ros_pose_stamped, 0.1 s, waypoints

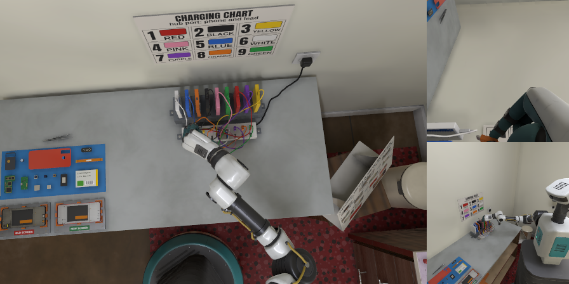R 550 -449 1072, 73 -36 -58, 60 74 30, 0, tips 17 38 125, 16 55 126, 6 45 63, -10 43 56, -22 42 51. Base. Camera 323 -385 2091, 14 -9 -99, -57 -82 -1
pose: {position: {x: 0.5499, y: -0.4486, z: 1.0718}, orientation: {x: 0.361, y: 0.813, z: -0.018, w: 0.456}}
gripper: {position: 0.0000}
thumb: {thumb_x: 0.0166, thumb_y: 0.0379, thumb_z: 0.1251}
index: {index_x: 0.0161, index_y: 0.0545, index_z: 0.1260}
middle: {middle_x: 0.0060, middle_y: 0.0452, middle_z: 0.0630}
ring: {ring_x: -0.0099, ring_y: 0.0427, ring_z: 0.0555}
little: {little_x: -0.0221, little_y: 0.0420, little_z: 0.0509}
base: {forward: 0.0000, left: 0.0000, turn_left: 0.000}

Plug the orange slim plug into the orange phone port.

pose: {position: {x: 0.5834, y: -0.4854, z: 1.0658}, orientation: {x: 0.237, y: 0.795, z: -0.120, w: 0.546}}
thumb: {thumb_x: 0.0176, thumb_y: 0.0501, thumb_z: 0.1210}
index: {index_x: 0.0180, index_y: 0.0416, index_z: 0.1212}
middle: {middle_x: 0.0060, middle_y: 0.0453, middle_z: 0.0629}
ring: {ring_x: -0.0102, ring_y: 0.0425, ring_z: 0.0558}
little: {little_x: -0.0211, little_y: 0.0403, little_z: 0.0524}
base: {forward: 0.0000, left: 0.0001, turn_left: 0.000}
